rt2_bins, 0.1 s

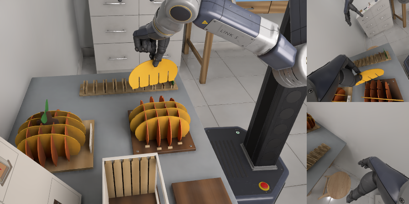R 501 -137 252, 0 0 -100, 100 0 0, 96, tips 15 -12 123, 21 106 124, 4 106 125, -13 107 122, -28 104 102. L 463 245 191, 3 -7 -100, -44 90 -8, 0, tips 15 -41 124, 16 -53 126, 7 -44 65, -10 -41 58, -22 -41 52. Base. Camera 530 898 539, -8 -80 -60, -100 8 3

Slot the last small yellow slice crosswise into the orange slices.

0 128 128 128 128 128 128 0 128 128 128 128 128 128 128 128 128 128 128 128 128 128 128 126 134 124 128 128 115 255 128 128 128 128 128 128 128 128 128 128 128 128 128 128 128 128 128 128
